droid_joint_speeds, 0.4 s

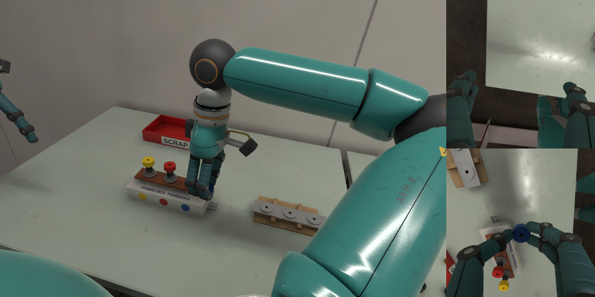R joints 134 72 -75 121 115 -93 -85, 408 -132 138, 0 1 -100, -97 26 0, 17, tips 0 -18 144, 12 16 145, -12 16 146. L joints 150 98 -96 113 -64 100 -44, 430 318 180, 0 0 -100, 0 -100 0, 126, tips 0 75 145, 12 -74 147, -12 -74 147. Torso joints 343. Base. Camera 23 -199 482, 83 9 -55, 15 -99 6

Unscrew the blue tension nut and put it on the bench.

[0.05, 0.32, -0.25, 0.55, -0.05, 0.29, 2.20, 0.98, 0.000, 0.000, 0.000, 0.000, 0.000, 0.000, 0.000, 0.000, 0.000, 0.00, 0.00, 0.00, 0.00, 0.00, 0.00, 0.00, 0.00, 0.000, 0.000, 0.000, 0.000, 0.000, 0.000, 0.000, 0.000, 0.000, 0.000, 0.000, 0.000, 0.000]
